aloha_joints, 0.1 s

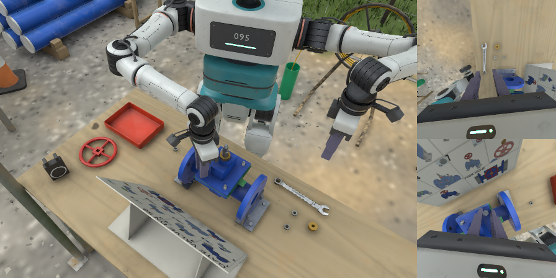R joints 94 15 -93 82 -86 89 121, 493 -36 174, 0 0 -100, -82 -57 0, 23. L joints 123 60 -104 105 -71 100 -61, 420 308 303, 0 0 -100, 96 -27 0, 36. Torso joints 352. Base. Camera 991 87 962, -61 -13 -78, -24 97 3
[2.142, 1.049, -1.820, 1.834, -1.237, 1.743, -1.063, 0.28, 1.642, 0.265, -1.619, 1.425, -1.498, 1.549, 2.118, 0.18, 0.352, 0.000, 0.000, 0.000]

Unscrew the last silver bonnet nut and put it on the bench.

[2.142, 1.049, -1.820, 1.833, -1.237, 1.743, -1.063, 0.28, 1.644, 0.264, -1.628, 1.426, -1.496, 1.541, 2.552, 0.18, 0.352, 0.000, 0.000, 0.000]
